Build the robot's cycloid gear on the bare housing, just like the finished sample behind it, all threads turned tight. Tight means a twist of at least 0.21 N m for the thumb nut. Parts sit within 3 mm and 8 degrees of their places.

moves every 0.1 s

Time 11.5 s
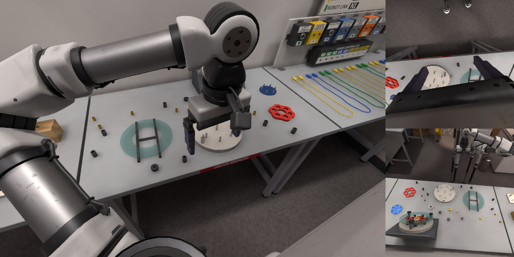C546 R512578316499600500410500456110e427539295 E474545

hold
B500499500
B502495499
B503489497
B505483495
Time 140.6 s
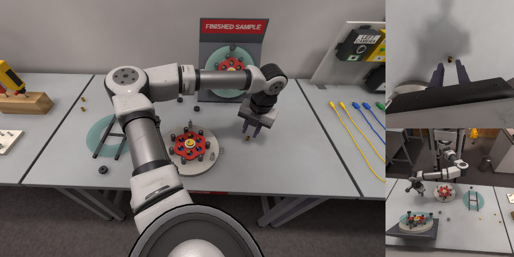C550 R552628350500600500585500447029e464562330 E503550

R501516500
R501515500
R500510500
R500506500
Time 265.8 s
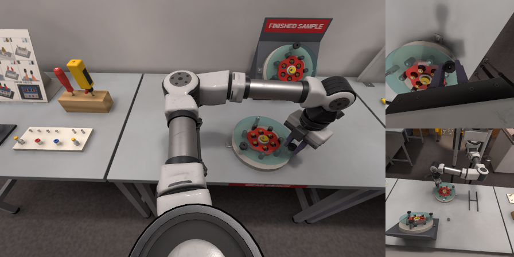C550 R583624332500600500543500410025e494570339 E503550

R499500498499560499500
R499500498499560499500
R499500498499560500500
R499500498500560500500e501507500
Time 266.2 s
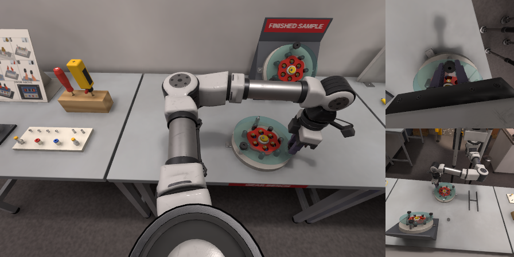C550 R583624332500600500463500407025e493571339 E503550

R499500498500560500500
R499500498500561500500
R499500498500561499500
R499500498499560499500
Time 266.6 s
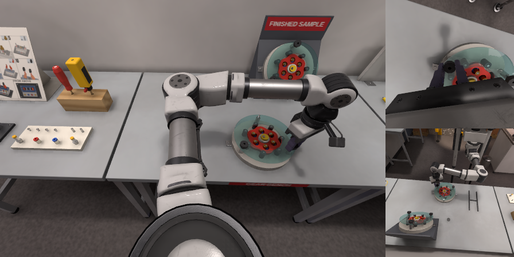C550 R583622332501600500406500466025e493571339 E503550

R499500497499560500500
R499500497499560500500
R499500497500560499500
R499500497500560499500
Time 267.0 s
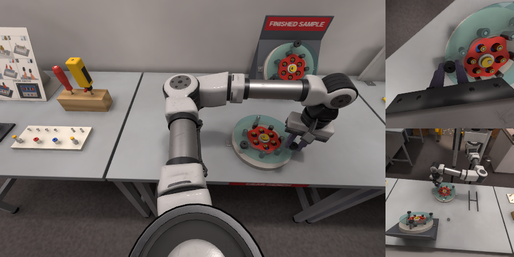C550 R583622332501600500411501546025e494572339 E503550

R498500497499560500500
R498500497499561500500
R498500498499561500500
R498500498499556500511
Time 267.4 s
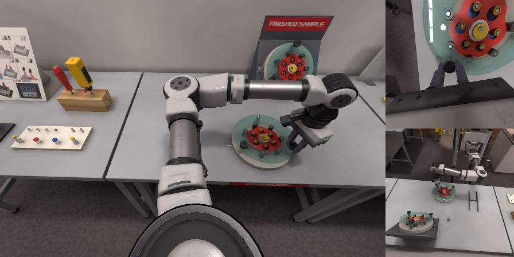C550 R583622332500600500475500597025e494573339 E503550

R498500498499537500500
hold
hold
hold
R500500500500500500500
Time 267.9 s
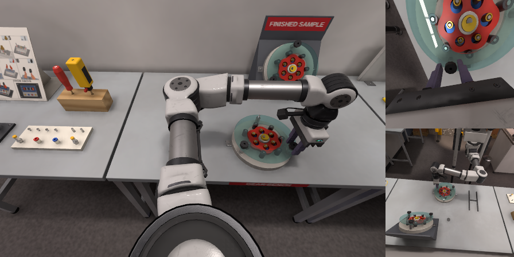C550 R583622332500600499497501600036e494574339 E503550

hold
hold
R500500500500478500500
R500500500500456500500
R500500500500444501500
